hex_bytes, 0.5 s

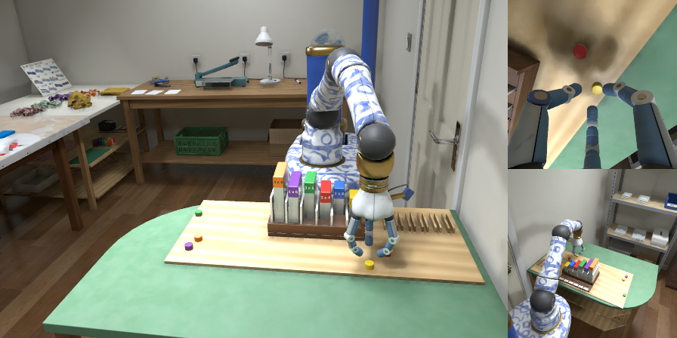R 231 539 816, 0 100 1, -19 1 -98, 36, tips 0 -26 146, 22 13 146, -23 13 146. Base. Camera 596, -2 38 92, 100 5 0

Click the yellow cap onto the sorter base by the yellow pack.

80D7FB89C800800800BD7800800800800800800800800800800800800
